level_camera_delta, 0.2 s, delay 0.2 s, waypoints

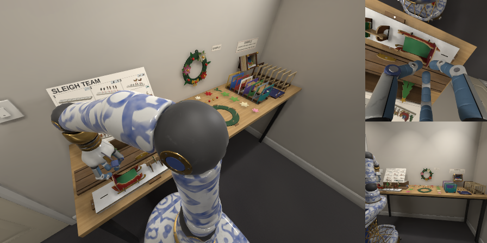R -266 466 249, 4 100 -2, -88 2 -47, 16, tips 0 -16 146, 14 8 146, -14 8 146. Base. Head -38 42. Camera 613, 0 67 74, 100 0 0

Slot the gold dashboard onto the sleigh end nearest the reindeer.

R521485556501548500499t500499500i500500500m501500500 B500500500
